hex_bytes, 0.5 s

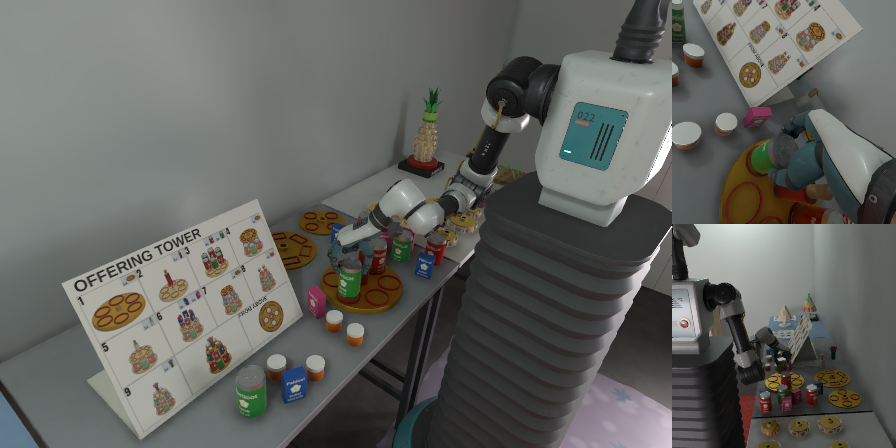R 75 619 851, 0 100 -1, -99 0 10, 45, tips 15 15 124, 24 76 125, 6 75 125, -10 43 56, -22 42 51. Base. Camera 721, 3 50 86, 100 -6 0

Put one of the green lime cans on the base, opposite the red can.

7FA80087A800800800AD3800800800800800800800800800800800800800800800800800800
